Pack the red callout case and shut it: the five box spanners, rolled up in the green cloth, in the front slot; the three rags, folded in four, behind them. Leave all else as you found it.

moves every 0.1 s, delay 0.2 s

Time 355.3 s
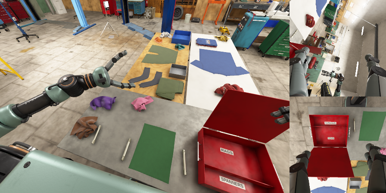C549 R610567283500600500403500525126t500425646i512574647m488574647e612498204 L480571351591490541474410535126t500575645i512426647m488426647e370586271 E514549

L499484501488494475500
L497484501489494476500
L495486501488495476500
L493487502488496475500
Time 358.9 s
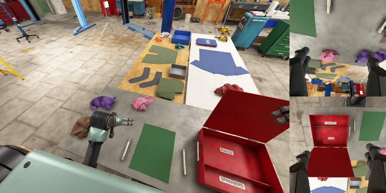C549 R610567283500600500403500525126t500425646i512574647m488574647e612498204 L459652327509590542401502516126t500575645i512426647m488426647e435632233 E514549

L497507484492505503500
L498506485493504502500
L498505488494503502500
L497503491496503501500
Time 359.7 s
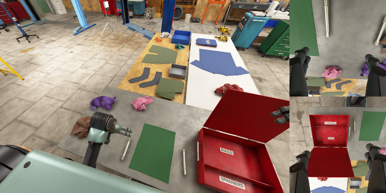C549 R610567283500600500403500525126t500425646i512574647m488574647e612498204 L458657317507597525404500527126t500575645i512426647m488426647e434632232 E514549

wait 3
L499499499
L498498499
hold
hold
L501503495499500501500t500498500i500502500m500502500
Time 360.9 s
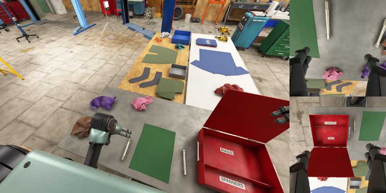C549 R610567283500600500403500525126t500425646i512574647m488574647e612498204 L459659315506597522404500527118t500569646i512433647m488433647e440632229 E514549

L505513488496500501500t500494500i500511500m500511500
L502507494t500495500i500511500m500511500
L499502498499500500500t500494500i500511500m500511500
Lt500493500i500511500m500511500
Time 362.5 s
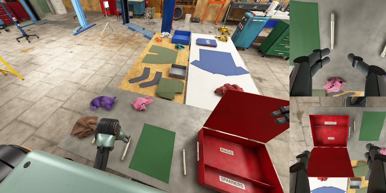C549 R610567283500600500403500525126t500425646i512574647m488574647e612498204 L462666309504599515404500527039t500530645i512474646m488474646e447630225 E514549

L495500501t500503501 B499496500
L494499501 B499495500
L493499501 B499493500
L493499503 B498492500
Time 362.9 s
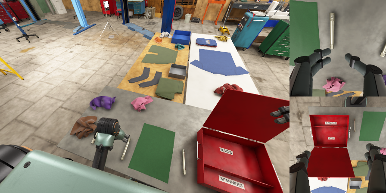C549 R610567283500600500403500525126t500425646i512574647m488574647e612498204 L460666310504599515404500527036t500527645i512474646m488474646e443631226 E514549

L492499503t500501500 B498491500
L490499503 B498490500
L489500504 B498489500
L489500505 B497488500
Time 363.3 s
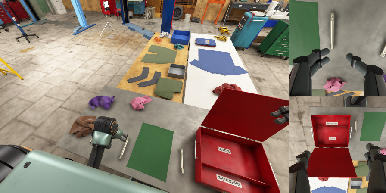C549 R610567283500600500403500525126t500425646i512574647m488574647e612498204 L457666311504599515404500527039t500529645i512473646m488473646e434632229 E514549

L488499505 B497488500
L487499505 B497487500
L486499505 B497486500
L486500506 B497485500
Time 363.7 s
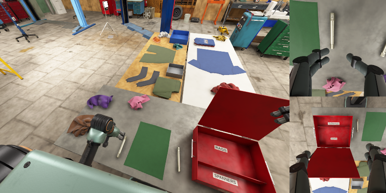C549 R610567283500600500403500525126t500425646i512574647m488574647e612498204 L452666314504599515404500527039t500529645i512473646m488473646e422631234 E514549

L486499506 B497485500
L485499505 B497485500
L484500506 B496484500
L484500506 B496483500
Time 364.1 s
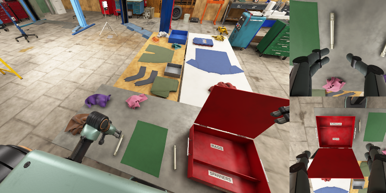C549 R610567283500600500403500525126t500425646i512574647m488574647e613498204 L447666317504599515404500527040t500529645i512473646m488473646e409627239 E514549

L485499506 B496484500
L485499506 B497483500
L485499507 B497483500
L485499507 B497483500
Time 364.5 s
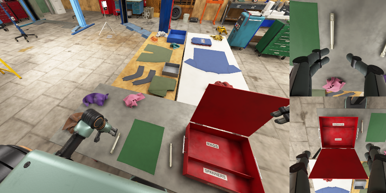C549 R610567283500600500403500525126t500425646i512574647m488574647e613498204 L440666320504599515404500527040t500529645i512473646m488473646e396620244 E514549

L485499507 B496484500
L484500506 B496485500
L485499506 B497485500
L485499506 B497485500
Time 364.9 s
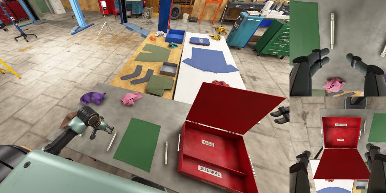C549 R610567283500600500403500525126t500425646i512574647m488574647e612498203 L433666323504599515404500527040t500529645i512473646m488473646e386612249 E514549

L486500506 B497485500
L487499506 B497485500
L488499505 B497486500
L488499504 B497487500
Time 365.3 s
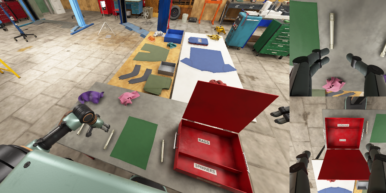C549 R610567283500600500403500525126t500425646i512574647m488574647e613498204 L428666326504599515404500527040t500529645i512473646m488473646e379604253 E514549

L489499504 B497489500
L489499504 B498489500
L490500504 B498490500
L491500503 B498491500
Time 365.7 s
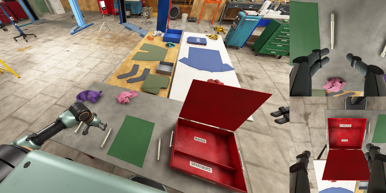C549 R610567283500600500403500525126t500425646i512574647m488574647e612498204 L423666329504599515404500527040t500529645i512473646m488473646e374598256 E514549

L493499502 B498492500
L493499502 B499493500
L495499501 B499494500
L496499501 B499496500
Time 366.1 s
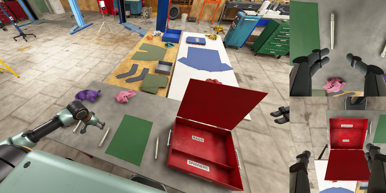C549 R610567283500600500403500525126t500425646i512574647m488574647e612498204 L419666331504599515404500527040t500529645i512473646m488473646e372594258 E514549

L496499501 B499497500
hold
hold
hold
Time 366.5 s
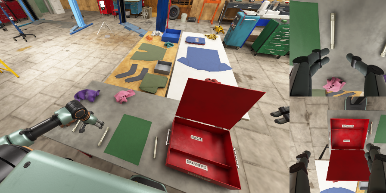C549 R610567283500600500403500525126t500425646i512574647m488574647e612498204 L418666331504599515404500527040t500529645i512473646m488473646e371592259 E514549

L501503497499500500500
L504507494497500501500
L506512491496500501500
L507516489495500501500
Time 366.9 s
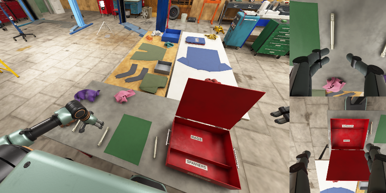C549 R610567283500600500403500525126t500425646i512574647m488574647e612498204 L418667331504599514404500527040t500529645i512473646m488473646e373596257 E514549

L506519490494500502500
L505520491494500502500
L505520493496500502500
L504519495497500501500
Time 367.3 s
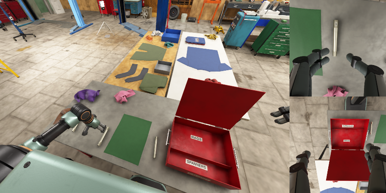C549 R610567283500600500403500525126t500425646i512574647m488574647e612498204 L421675327502600506404500527040t500529645i512473646m488473646e384610253 E514549

L502518495
L500516496498500501500
L500513497
L500509499
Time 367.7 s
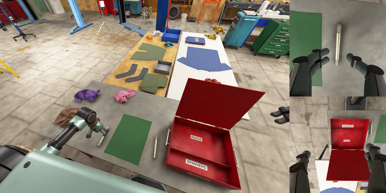C549 R610567283500600500403500525126t500425646i512574647m488574647e612498204 L422683324500600502404500527040t500529645i512473646m488473646e392617251 E514549

L500504499
L500500499500500500500
L500499499
hold
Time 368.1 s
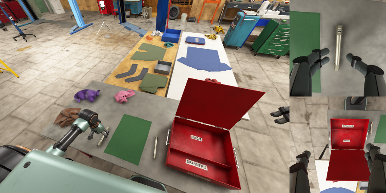C549 R610567283500600500403500525126t500425646i512574647m488574647e612498204 L422687324500600500404500527040t500529645i512473646m488473646e394619250 E514549

L499500499t500496500i500504500m500504500
L499503500
L500506500t500496500i500504500m500504500
L500511500t500494499i500504499m500504499
L500514500t500499500i500501500m500501500
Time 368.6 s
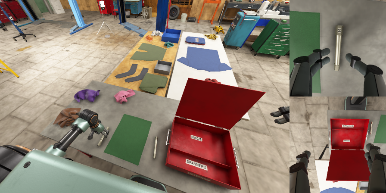C549 R610567283500600500403500525126t500425646i512574647m488574647e612498204 L422688324500600500404500527033t500526645i512476646m488476646e395620250 E514549

L500513500t500494498i500504499m500504499
L500511500t500501501i500499501m500499501
L500509500i500499501m500499501
L500506500
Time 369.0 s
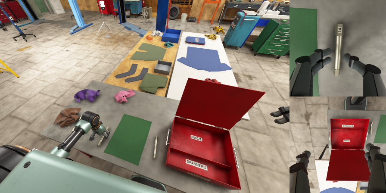C549 R610567283500600500403500525126t500425646i512574647m488574647e612498204 L422693325500600500404500527025t500521644i512479646m488479646e399622250 E514549

hold
hold
hold
Lt500495500i500505500m500505500
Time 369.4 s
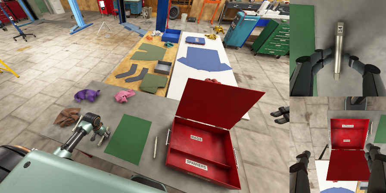C549 R610567283500600500403500525126t500425646i512574647m488574647e612498204 L422696325500600500404500527029t500524646i512477647m488477647e400623250 E514549

hold
Lt500494500i500505500m500505500
Lt500494500i500505500m500505500
Lt500494500i500505500m500505500
Lt500498499i500501499m500501499
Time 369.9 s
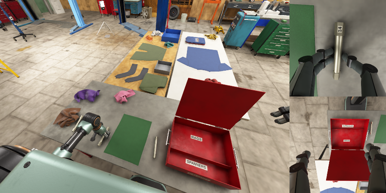C549 R610567283500600500403500525126t500425646i512574647m488574647e612498204 L422696325500600500404500527018t500518646i512482647m488482647e400623250 E514549

Lt500490496i500508497m500508497
Lt500480490i500515493m500515493
Lt500475486i500520491m500520491
Lt500476487
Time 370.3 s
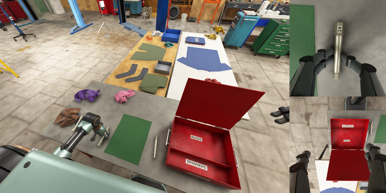C549 R610567283500600500403500525126t500425646i512574647m488574647e612498204 L422696325500600500404500527015t500516645i512484646m488483646e400623250 E514549

Li500519492
Lt500478489m500520492
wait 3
L500500499
hold
hold
L501494499
L501487499
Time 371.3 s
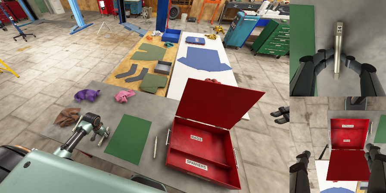C549 R610567283500600500403500525126t500425646i512574647m488574647e612498204 L422696325500600500404500527013t500514644i512484646m488484646e400623250 E514549

L502484498500497500500t500482491i500515494m500515494
L503484498500494500500i500511496m500510496
L506485499500489500500t500491496i500508498m500507497
L508489498500486500500t500511506i500492504m500492504
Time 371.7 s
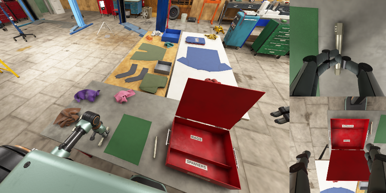C549 R610567283500600500403500525126t500425646i512574647m488574647e612498204 L423690325500600500403500524000t500502639i512495642m488496642e397621250 E514549

L506494498500491500500t500507506i500497504m500497504
Lt500505505
Lt500499502i500502501m500502501
Lt500501501i500498501m500498501
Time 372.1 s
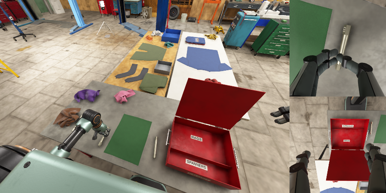C549 R610567283500600500403500525126t500425646i512574647m488574647e612498204 L426687324500600500401500510000t500508644i512492646m488491646e398622250 E514549

Lt500513500i500488500m500489500
L498500499500502500500t500518500i500484500m500484500
L497500500500503500500t500514500i500487500
L497501500500504500500
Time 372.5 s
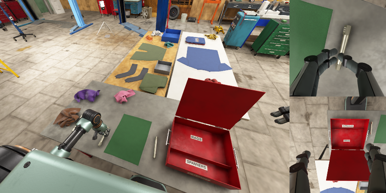C549 R610567283500600500403500525126t500425646i512574647m488574647e612498204 L426687324500600500401500511011t500515646i512486647m488487646e398622250 E514549

L497501500500505500500
L496501500500505500500
L496501500500505500500
L496501500500505500500
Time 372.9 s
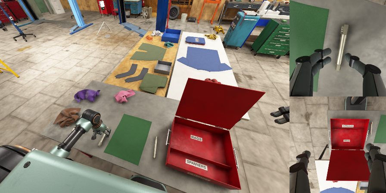C549 R610567283500600500403500525126t500425646i512574647m488574647e612498204 L425687325500600500401500517031t500525646i512477647m488477646e397621250 E514549

L497501500500504499500
L497500500500504499500
L497500499500503500500
L498500499501502500500
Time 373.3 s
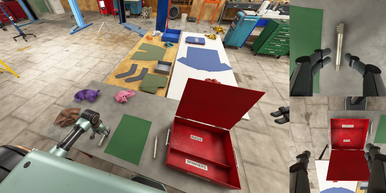C549 R610567283500600500403500525126t500425646i512574647m488574647e612498204 L423688325500600500403500524031t500525646i512476647m488476646e396621251 E514549

L499501499
L500503499500501500500
L500506499
L500508500
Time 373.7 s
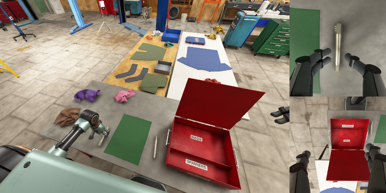C549 R610567283500600500403500525126t500425646i512574647m488574647e612498204 L423689325500600500404500526031t500525646i512476647m488476646e396621251 E514549

L500510499
L500510499
L499509499
L499507499
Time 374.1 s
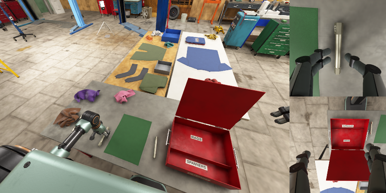C549 R610567283500600500403500525126t500425646i512574647m488574647e612498204 L423693325500600500404500527031t500525646i512476647m488476646e399622250 E514549

L500506499
L500504499
L500502500
hold
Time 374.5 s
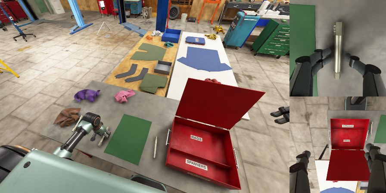C549 R610567283500600500403500525126t500425646i512574647m488574647e612498204 L423696325500600500404500527031t500525646i512476647m488476646e400623250 E514549

hold
Li500499500
hold
L499502499m500499500
L499503499
hold
Lm500499501
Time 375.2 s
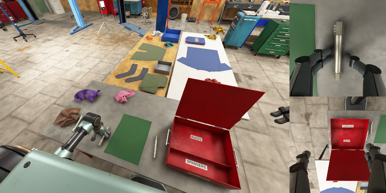C549 R610567283500600500403500525126t500425646i512574647m488574647e612498204 L423696325500600500404500527031t500525645i512476646m488476646e400623251 E514549

hold
Li500499501
Lt500501500
L499503499499500497500
L498501500498500492500
L498501500498499492500
hold
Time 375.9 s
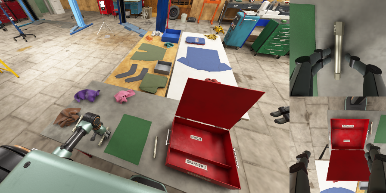C549 R610567283500600500403500525126t500425646i512574647m488574647e612498204 L422696326505600499404505527032t500525645i512476647m488476647e398622252 E514549

Lt500501501i500500499m500500499
hold
L501502499i500503500m500503500
Lt500497501i500504500m500505500
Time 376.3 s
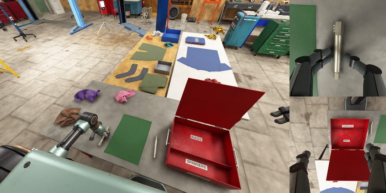C549 R610567283500600500403500525126t500425646i512574647m488574647e612498204 L422696326508600498404508526031t500524645i512476646m488476646e396621252 E514549

Li500505500
Lt500496500i500505500m500505500
Lt500495500i500505500m500505500
Lt500495500i500505500m500505500
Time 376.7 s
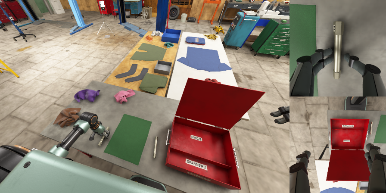C549 R610567283500600500403500525126t500425646i512574647m488574647e612498204 L422696326507600498404508526025t500523645i512481646m488481647e397621252 E514549

Li500505500m500505500
Lt500496500i500502500m500505500
Lt500496500i500499500m500505500
Lt500501500i500501500m500501500
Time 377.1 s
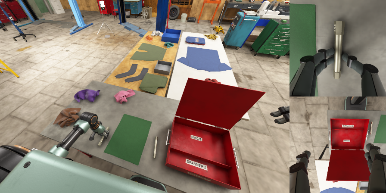C549 R610567283500600500403500525126t500425646i512574647m488574647e612498204 L422696326508600498404508526016t500519645i512485647m488486647e396621252 E514549

Lt500497499i500504499m500503499
Lt500494498i500506498m500505498
Lt500493498i500506498
Lt500493498m500505498
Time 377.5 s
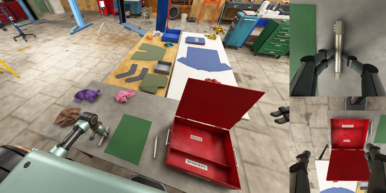C549 R610567283500600500403500525126t500425646i512574647m488574647e612498204 L422696326508600498404508526015t500518645i512486647m488487647e397621252 E514549

hold
Lm500505498
hold
hold
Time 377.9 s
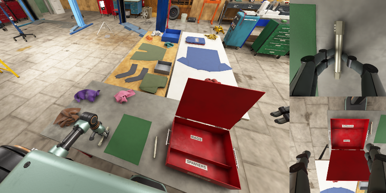C549 R610567283500600500403500525126t500425646i512574647m488574647e612498204 L422696326508600498404508526014t500518645i512486646m488488646e397621252 E514549

L500501498
L500499498
L500496498
L500493498
L500491498
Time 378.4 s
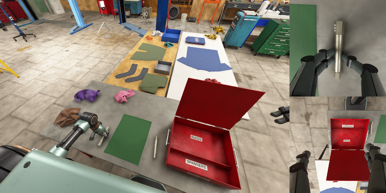C549 R610567283500600500403500525126t500425646i512574647m488574647e612498204 L423695325508600498404508526013t500517645i512487646m488488646e396621252 E514549

L500491499t500494498i500504499m500505498
L500491499t500496499
L499491499t500499500i500502500m500502500
L499494499t500499500i500502500m500501500
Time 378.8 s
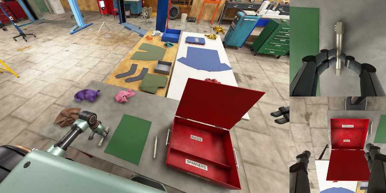C549 R610567283500600500403500525126t500425646i512574647m488574647e612498204 L423692325508600498404509526002t500511643i512491645m488492645e394619252 E514549

L500497500500501500500t500500502i500501501m500500502
Li500502501m500501502
Lt500499502i500502501m500502501
Lt500497501i500503501m500503501
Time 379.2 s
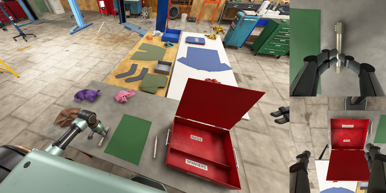C549 R610567283500600500403500525126t500425646i512574647m488574647e612498204 L423690325508600498404509527002t500511645i512492646m488493646e393618252 E514549

Lt500503502i500497502m500497502
Lt500520506i500478506m500477506
Lt500543506i500452505m500453505
Lt500548501i500446500m500452501
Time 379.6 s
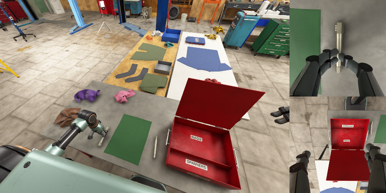C549 R610567283500600500403500525126t500425646i512574647m488574647e612498204 L423690325508600498404509527011t500516648i512488649m488488649e393618252 E514549

Lt500540495m500455494
Lt500525494i500475494m500471493
Lt500514495i500486495
Lt500507498i500491497
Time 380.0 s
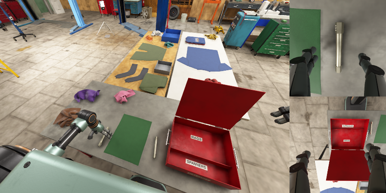C549 R610567283500600500403500525126t500425646i512574647m488574647e612498204 L423690325508600498404509527117t500568648i512435650m488433649e393618252 E514549

Lt500504499
Lt500504499
Lt500498500i500502500m500503500
L500499499500500502500t500488500i500511500m500511500
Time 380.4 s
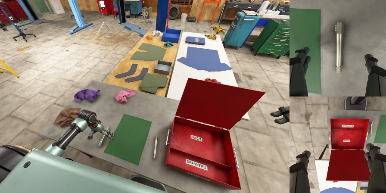C549 R610567283500600500403500525126t500425646i512574647m488574647e612498204 L423690325508600498404509527126t500576646i512426647m488427647e393618252 E514549

L500499499501500504500t500488500i500512500m500512500
L500500499502500505500t500490499i500511499m500511499
L500500498502500506500t500493499i500511499m500511499
Lt500494500i500511500m500512500
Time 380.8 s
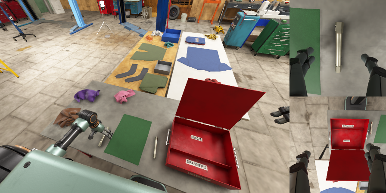C549 R610567283500600500403500525126t500425646i512574647m488574647e612498204 L423690325504600499404504527107t500563646i512439647m488440647e395620251 E514549

Lt500494500i500512500m500513500
Lt500493500i500513497m500513495
Lt500492500i500512493m500513491
Lt500492500i500513487m500514486
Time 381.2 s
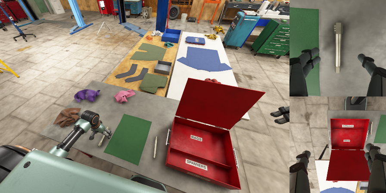C549 R610567283500600500403500525126t500425646i512574647m488574647e612498204 L423690325500600500404500527083t500555646i512454646m488456645e397621250 E514549

Lt500491498i500512487m500511489
Lt500491494i500511491m500510493
Lt500490490i500510496m500509497
Lt500489487i500506499m500506499
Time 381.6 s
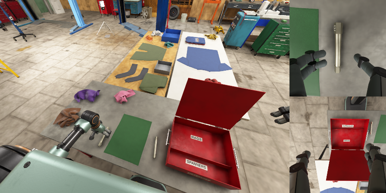C549 R610567283500600500403500525126t500425646i512574647m488574647e612498204 L423690325500600500404500527056t500544643i512470631m488471631e397621250 E514549

Lt500489489i500505500m500504500
Lt500491494
Lt500493498
Lt500494500
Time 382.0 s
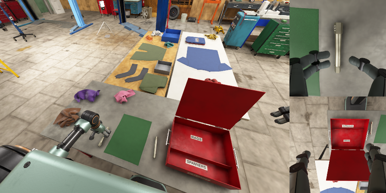C549 R610567283500600500403500525126t500425646i512574647m488574647e612498204 L423690325500600500404500527035t500530630i512477631m488478630e397621250 E514549

Lt500495500
hold
hold
hold
